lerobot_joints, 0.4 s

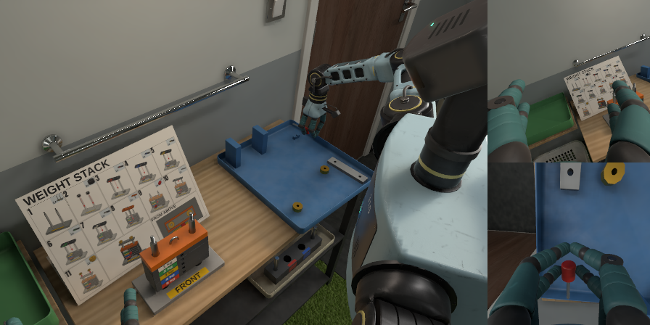R joints 67 97 -98 76 -79 62 89, 301 -648 87, 0 0 -100, 39 92 0, 0, tips 19 -5 131, 19 8 131, -19 17 131, -19 -17 131. L joints 4 20 45 129 -89 83 -142, 444 320 417, 77 -63 -7, -62 -72 -32, 112, tips 19 66 131, 19 -66 131, -19 -66 131, -19 66 131. Torso joints 681. Base. Camera 190 451 871, 24 -71 -66, -94 -34 3
{"right_j1.pos": 67.2, "right_j2.pos": 96.8, "right_j3.pos": -97.5, "right_j4.pos": 75.7, "right_j5.pos": -79.0, "right_j6.pos": 61.6, "right_j7.pos": 88.7, "right_grip.pos": 0, "right_thumb_x.pos": 18.6, "right_thumb_y.pos": -4.6, "right_thumb_z.pos": 130.9, "right_index_x.pos": 18.6, "right_index_y.pos": 8.3, "right_index_z.pos": 130.7, "right_middle_x.pos": -18.6, "right_middle_y.pos": 16.7, "right_middle_z.pos": 131.4, "right_ring_x.pos": -18.6, "right_ring_y.pos": -17.4, "right_ring_z.pos": 130.9, "left_j1.pos": 4.2, "left_j2.pos": 19.8, "left_j3.pos": 45.1, "left_j4.pos": 128.8, "left_j5.pos": -89.1, "left_j6.pos": 82.6, "left_j7.pos": -142.1, "left_grip.pos": 100, "left_thumb_x.pos": 18.5, "left_thumb_y.pos": 66.1, "left_thumb_z.pos": 131.0, "left_index_x.pos": 18.6, "left_index_y.pos": -66.1, "left_index_z.pos": 131.0, "left_middle_x.pos": -18.6, "left_middle_y.pos": -66.1, "left_middle_z.pos": 131.0, "left_ring_x.pos": -18.6, "left_ring_y.pos": 66.2, "left_ring_z.pos": 131.0, "t1.pos": 681.2, "forward.pos": 0.0, "left.pos": 0.0, "turn_left.pos": 0.0}

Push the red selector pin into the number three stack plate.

{"right_j1.pos": 73.2, "right_j2.pos": 101.5, "right_j3.pos": -101.8, "right_j4.pos": 93.7, "right_j5.pos": -87.7, "right_j6.pos": 61.5, "right_j7.pos": 71.2, "right_grip.pos": 0, "right_thumb_x.pos": 18.6, "right_thumb_y.pos": -2.3, "right_thumb_z.pos": 129.8, "right_index_x.pos": 18.6, "right_index_y.pos": 4.4, "right_index_z.pos": 129.7, "right_middle_x.pos": -18.6, "right_middle_y.pos": 9.8, "right_middle_z.pos": 128.8, "right_ring_x.pos": -18.6, "right_ring_y.pos": -12.0, "right_ring_z.pos": 129.3, "left_j1.pos": 4.3, "left_j2.pos": 19.7, "left_j3.pos": 45.1, "left_j4.pos": 128.8, "left_j5.pos": -89.2, "left_j6.pos": 82.8, "left_j7.pos": -142.1, "left_grip.pos": 100, "left_thumb_x.pos": 18.5, "left_thumb_y.pos": 66.1, "left_thumb_z.pos": 131.0, "left_index_x.pos": 18.6, "left_index_y.pos": -66.2, "left_index_z.pos": 131.0, "left_middle_x.pos": -18.6, "left_middle_y.pos": -66.2, "left_middle_z.pos": 131.0, "left_ring_x.pos": -18.6, "left_ring_y.pos": 66.2, "left_ring_z.pos": 131.0, "t1.pos": 681.2, "forward.pos": 0.0, "left.pos": 0.2, "turn_left.pos": 0.0}
